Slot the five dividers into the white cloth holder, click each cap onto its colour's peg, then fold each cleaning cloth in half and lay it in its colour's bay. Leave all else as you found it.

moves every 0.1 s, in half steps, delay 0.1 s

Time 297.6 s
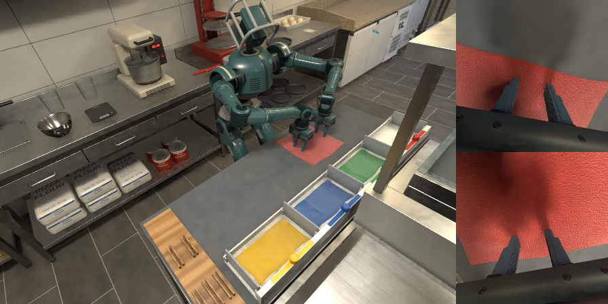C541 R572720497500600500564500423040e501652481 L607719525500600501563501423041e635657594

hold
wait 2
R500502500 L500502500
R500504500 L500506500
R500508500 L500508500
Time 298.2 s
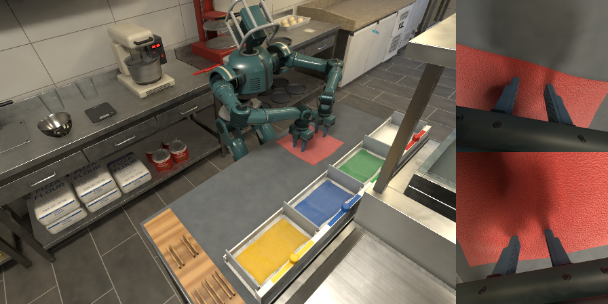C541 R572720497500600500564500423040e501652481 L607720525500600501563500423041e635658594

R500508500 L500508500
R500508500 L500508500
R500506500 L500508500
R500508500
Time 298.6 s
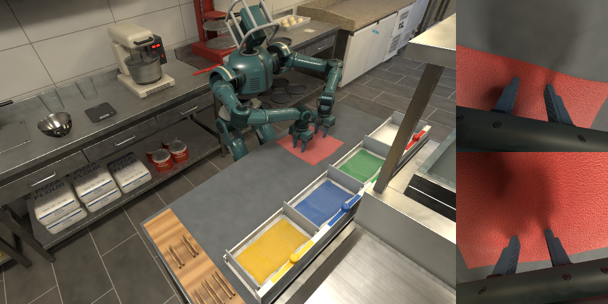C541 R572721497500600500564500423040e501652481 L607720525500600500563500423040e635658594

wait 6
R500508500500500500494 L500508500500500500494
hold
R500506498 L500506500
hold
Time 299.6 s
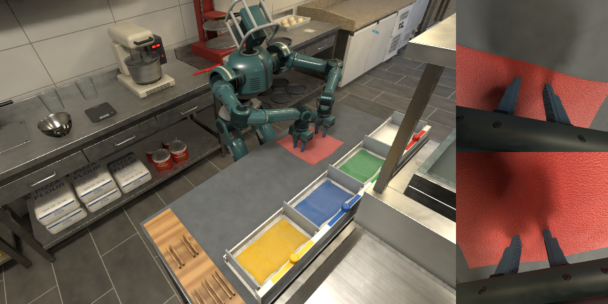C541 R572721497500600500564500423035e501652481 L607720525500600500563500423035e635658594

R500506498500500500495 L502508498502500500494
hold
R500508498
L500506502
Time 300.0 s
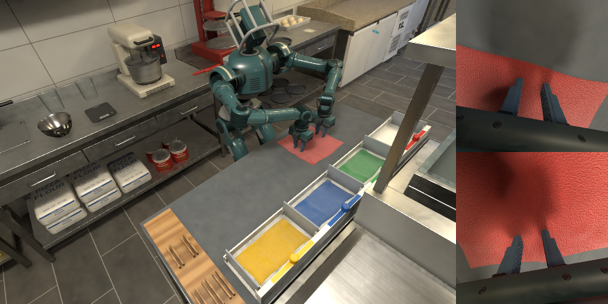C541 R572721497500600500564500423031e501652481 L607720525500600501563500423029e635658593

R500508498500500500493 L500506502500500502495
L500508500
R500506500
hold
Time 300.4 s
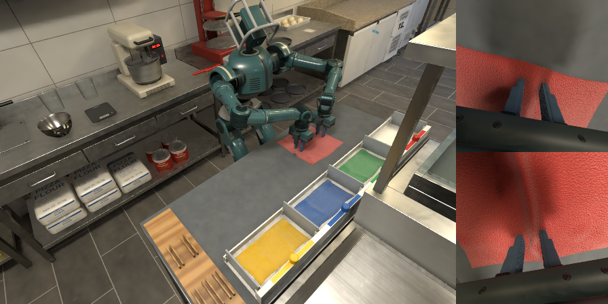C541 R572721497500600500564500423024e501652481 L607720525500600500563500423025e635658594

R500508498500500500495 L500508502502500500494
hold
L500508502
R500506498
R500506498500502500494 L500508502502500500495
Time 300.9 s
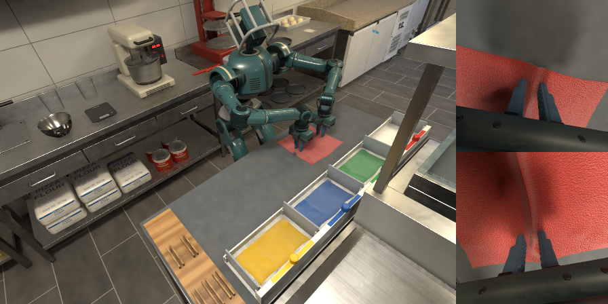C541 R572721497500600500564500423020e501652481 L607720525500600500563500423019e635658594

hold
R498508500
hold
R500508500500500502495 L500508502500500500495
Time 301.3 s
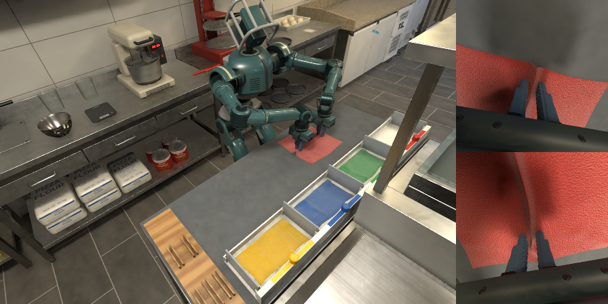C541 R572721497500600500563500423014e500652481 L607720525500600500563500423015e635658593

hold
R500508498
L500508502502500502497
R500506498500500500495 L500508502502500502495
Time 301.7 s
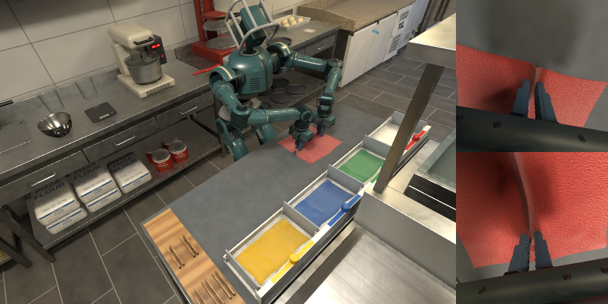C541 R572721497500600500563500423010e501652481 L607720525500600500563500423007e635658594

R500506498500500500495
R498508500
hold
hold
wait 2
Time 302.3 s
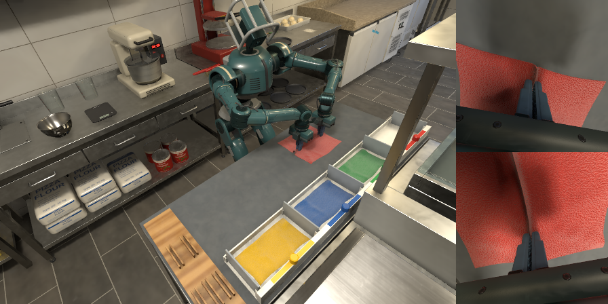C541 R572721497500600500563500423002e501652481 L607720525500600500563500423003e635658594

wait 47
R498500500 L502500502
R498490500 L502490502
R498474500 L502474500
R498462500 L500462500
R500458500 L500458500500500498500
